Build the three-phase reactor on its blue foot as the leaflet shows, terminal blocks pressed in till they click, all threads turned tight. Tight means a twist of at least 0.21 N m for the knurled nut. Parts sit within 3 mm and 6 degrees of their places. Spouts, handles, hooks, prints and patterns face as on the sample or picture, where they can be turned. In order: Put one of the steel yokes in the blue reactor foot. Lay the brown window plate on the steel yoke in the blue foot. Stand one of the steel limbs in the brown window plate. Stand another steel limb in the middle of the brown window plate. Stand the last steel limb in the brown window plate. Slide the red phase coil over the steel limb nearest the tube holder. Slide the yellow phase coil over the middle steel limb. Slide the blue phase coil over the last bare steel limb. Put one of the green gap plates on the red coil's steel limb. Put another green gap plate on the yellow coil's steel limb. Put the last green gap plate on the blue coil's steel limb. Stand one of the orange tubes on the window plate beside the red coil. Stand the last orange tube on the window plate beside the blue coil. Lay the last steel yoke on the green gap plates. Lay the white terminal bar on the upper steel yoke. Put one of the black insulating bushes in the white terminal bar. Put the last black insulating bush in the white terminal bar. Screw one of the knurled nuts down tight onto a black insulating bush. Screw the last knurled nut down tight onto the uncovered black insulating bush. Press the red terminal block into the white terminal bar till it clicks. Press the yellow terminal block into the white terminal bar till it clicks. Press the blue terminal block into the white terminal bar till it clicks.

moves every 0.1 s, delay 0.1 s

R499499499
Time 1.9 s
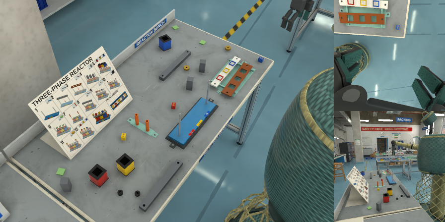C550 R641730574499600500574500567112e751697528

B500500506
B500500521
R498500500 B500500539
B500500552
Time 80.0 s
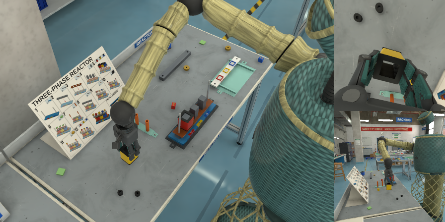C550 R463780441499600500424500564054e525668529

R529483543500499499500e536486539
R530485545500498499500e538486537
R531487545e540488536
R531487545500499500500e543490535
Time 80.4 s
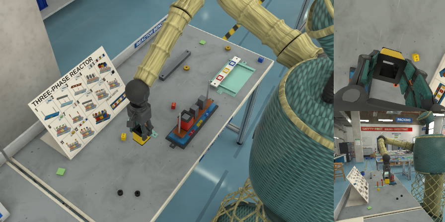C550 R476774460500600499422500563054e542663546

R531487544500498500500e545492534
R532486543e546492531
R534486541501499499500e548492530
R536486540501498499500e550494528
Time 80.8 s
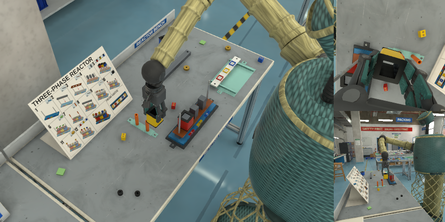C550 R489769479499600500421500561054e562659560

R540486537e554494527
R543485531500499500500e555495524
R547485522500499500500e554496520
R550486513500498499500e551498517
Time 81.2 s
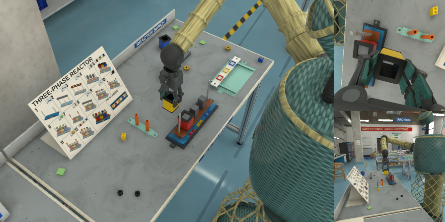C550 R508763493499600500420499560054e586657571

R552490504e546500514
R550497498501499499500e537502511
R534508496
R516516497500499499500
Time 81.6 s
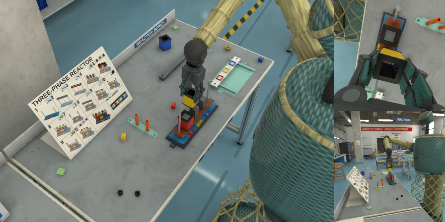C550 R527763493499600500419499558054e601659576

R504513499
hold
hold
hold
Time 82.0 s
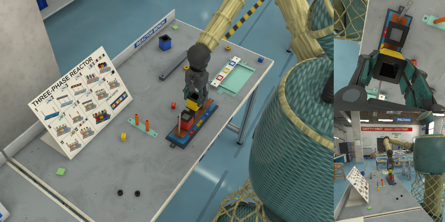C550 R528767493500600500418500557054e600660576

hold
R500501500
R501503500
R501503499
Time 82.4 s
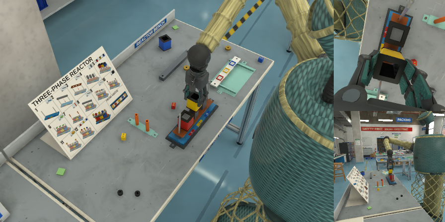C550 R528768493500600500418500557054e600660576

R500503499
R500504499
R500503499
R500501500
